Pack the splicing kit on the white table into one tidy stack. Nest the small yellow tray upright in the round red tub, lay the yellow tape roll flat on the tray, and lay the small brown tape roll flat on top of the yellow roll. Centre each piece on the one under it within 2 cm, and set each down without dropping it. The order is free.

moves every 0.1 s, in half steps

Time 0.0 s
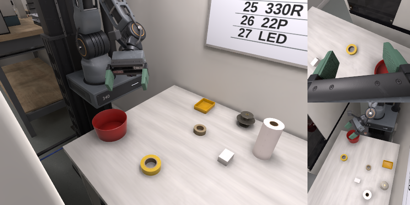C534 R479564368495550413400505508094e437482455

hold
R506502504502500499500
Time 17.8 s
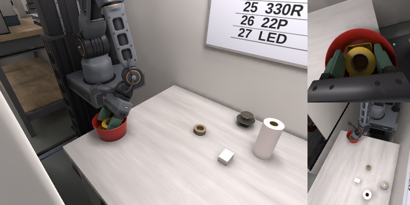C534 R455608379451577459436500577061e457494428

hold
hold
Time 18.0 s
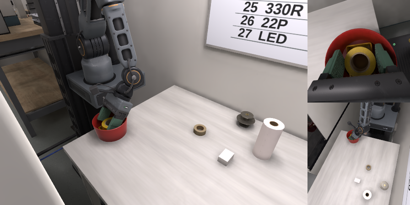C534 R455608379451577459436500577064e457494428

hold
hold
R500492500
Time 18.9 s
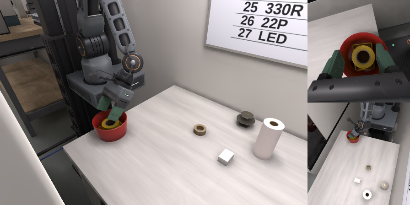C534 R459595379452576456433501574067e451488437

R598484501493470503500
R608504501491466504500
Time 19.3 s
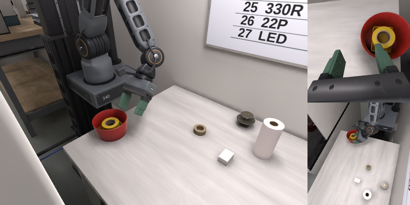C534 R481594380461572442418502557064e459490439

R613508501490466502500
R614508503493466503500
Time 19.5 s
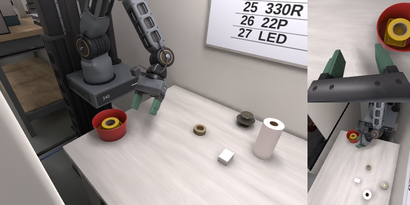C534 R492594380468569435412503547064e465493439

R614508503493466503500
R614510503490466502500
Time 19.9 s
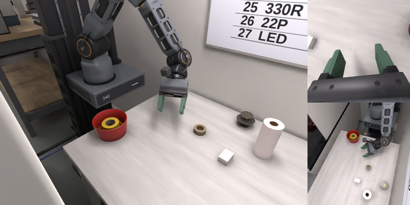C534 R516596381483564425403503525064e475499440

R613512501493464503500
R598520499492466502500
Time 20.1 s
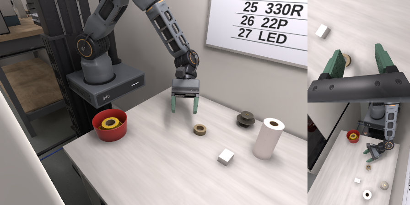C534 R528597381491562422401501512064e480503441

R575530492492470502500
R550536488495474503500
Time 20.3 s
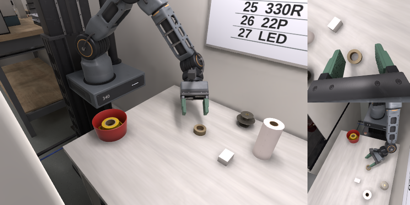C534 R535599381498560420400501504064e484507440

R526534486496482502500
R510524489497488499500
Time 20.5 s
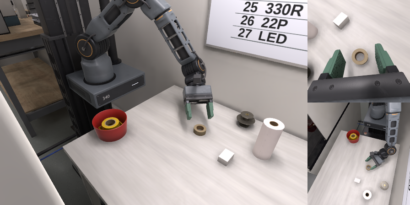C534 R539603379505558419400500494064e487510439

R501512493
hold
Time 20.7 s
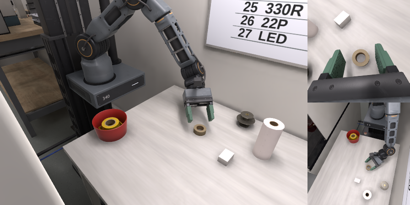C534 R540605379507557418400500492064e487510439

hold
hold
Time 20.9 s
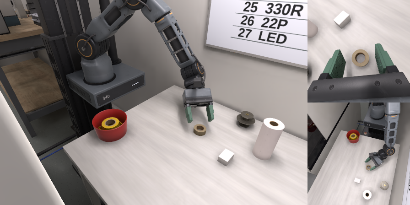C534 R540605379507557418400500492064e487510438

R502506495
R503516488
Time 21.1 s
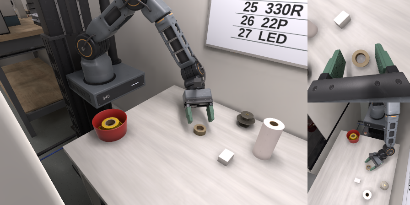C534 R540605378507557418400500492064e487511438

R502526486
R501534488
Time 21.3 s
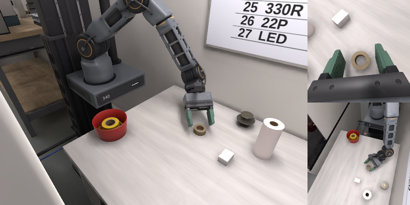C534 R540609376507558418400500492064e488513437

R501532493
R500524496
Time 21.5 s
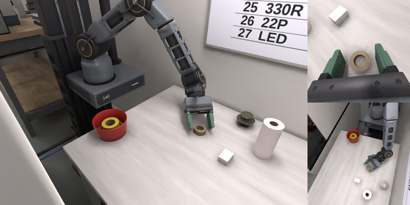C534 R540612376507557418400500492064e490515436

R500512500
R500504500
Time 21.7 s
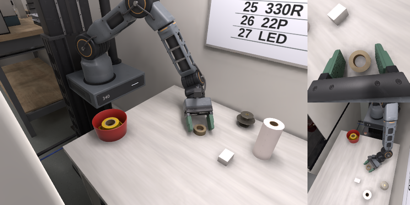C534 R540613376507557418400500492064e491516436

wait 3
R500500500500500500475
hold
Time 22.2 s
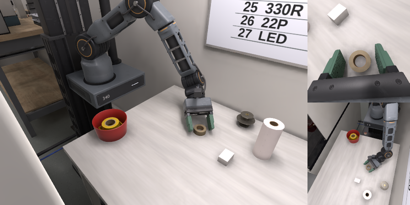C534 R540613376507557418400500492064e491516436

hold
hold
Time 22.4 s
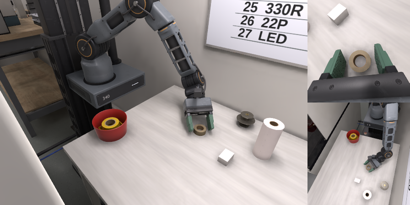C534 R540613376507557418400500492057e491516435

hold
hold
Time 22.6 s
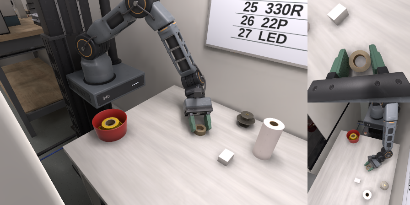C534 R540613376507557418400500492043e491516435

hold
hold
R500498500
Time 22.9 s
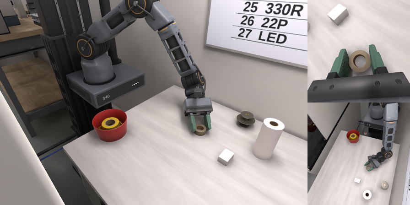C534 R540613376507557418400500492042e491516435

R500488500
R496472500500502500500
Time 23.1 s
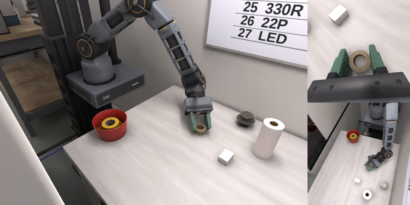C534 R540612376507557418400500492042e490516436

R482454499500506500500
R463446502500512500500
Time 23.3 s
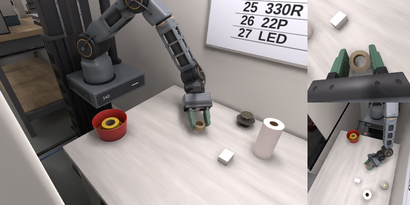C534 R538606376505557418400500495042e488513436

R433454502500522500500
R407470503500530500500
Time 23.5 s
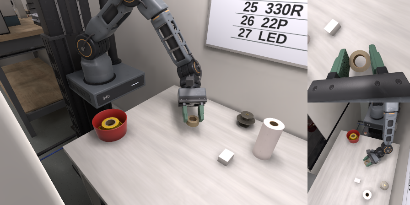C534 R530602376498557418400501503042e484508437

R393480503499536503500
R389482503499538503500
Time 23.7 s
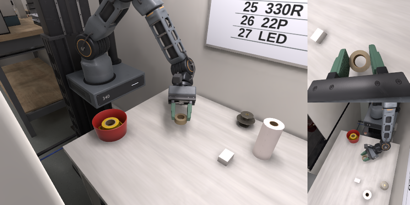C534 R522600376490557419401500513042e481504438

R389484503500538500500
R387484504500538500500
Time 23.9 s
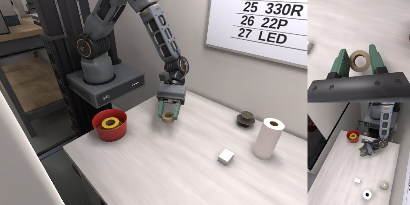C534 R507598377477557422404501529042e477501438

R388486505500536500500
R391486506500536500500
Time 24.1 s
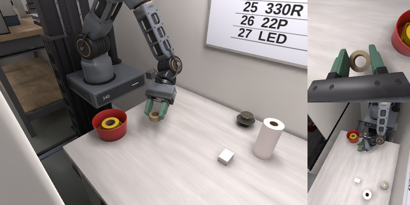C534 R495597377467558425409501541042e473498437

R391484506501538502500
R391484506501538502500
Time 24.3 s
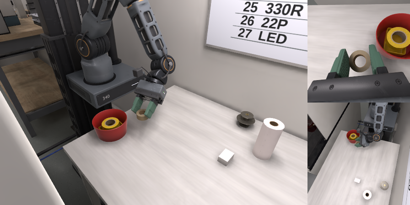C534 R487596378459558429413500550042e469496437

R390484505498538501500
R391486506498536501500
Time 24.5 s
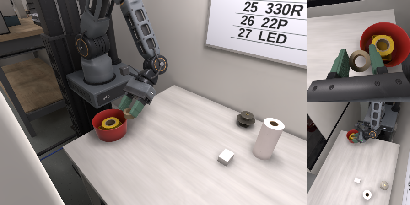C534 R473594378448557437423500564042e464493436

R404492507501532502500
R419500506500528500500
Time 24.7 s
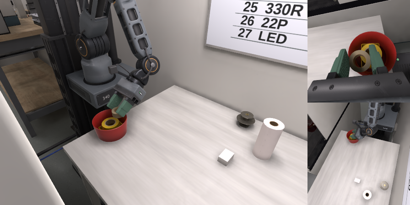C534 R463593379441557443430500571042e460492436

R440506503500520500500
R461510502500514500500
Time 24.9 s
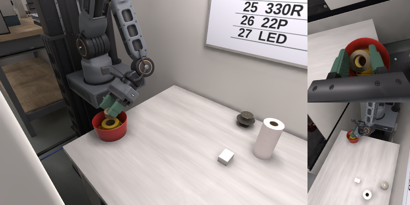C534 R457594379438558447435500576042e458491435

R483508501
hold
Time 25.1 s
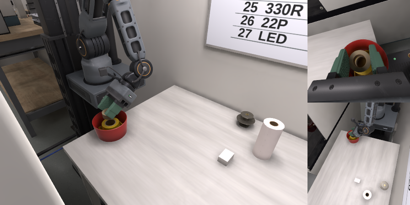C534 R456595379437558448436500577042e458492434

R500500500
hold
R500502500
R500508500
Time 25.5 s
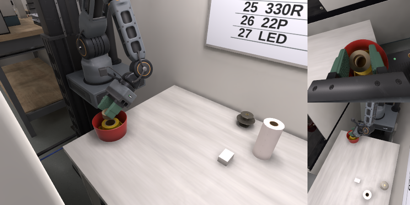C534 R456595379437558448436500577042e458492433

R500516500
R500528500
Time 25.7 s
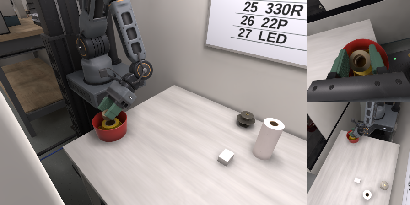C534 R456596379437557448436500577042e459493433

R500534500
R500530500
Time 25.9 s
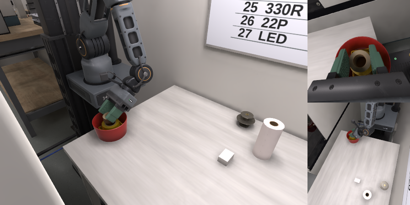C534 R456599379437557448436500577042e462495430

R500520500
R501510502
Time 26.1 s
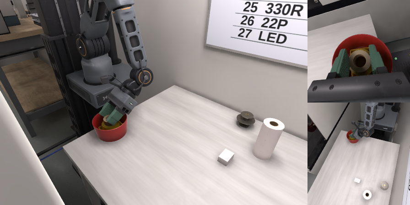C534 R456602379437557448436500577042e463496429

hold
hold
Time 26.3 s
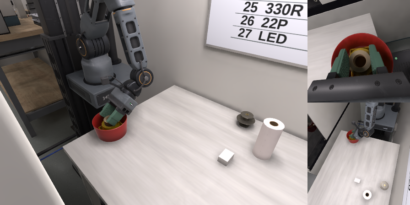C534 R456603380437558448436500577042e463496429

hold
R500500500500500500516
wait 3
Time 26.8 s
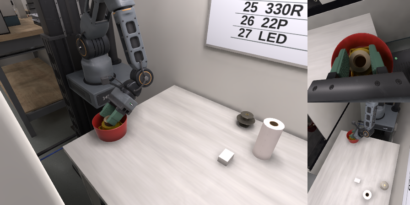C534 R456603380437558448436500577045e463496429

hold
hold
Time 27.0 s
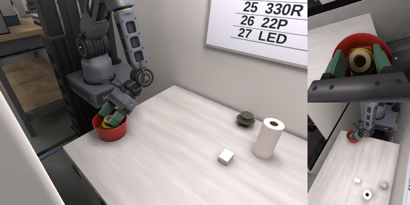C534 R456603380437558448436500577058e463496429

hold
hold
R500492500
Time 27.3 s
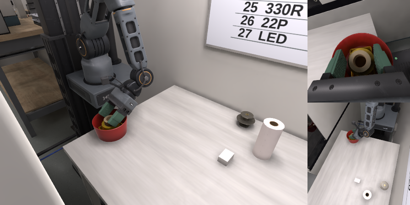C534 R456603380437558448436500577058e463496429

R500478500
R500458500
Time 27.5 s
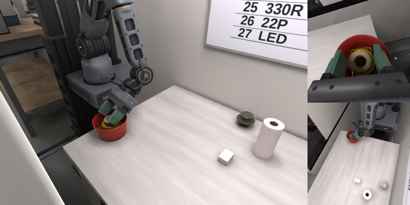C534 R456600380437558448436500577058e462495430

R501440502
R514430511500500500536
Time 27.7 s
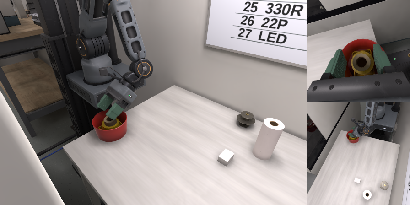C534 R456593380437558448436500577058e458492434

R534428526
R548432537
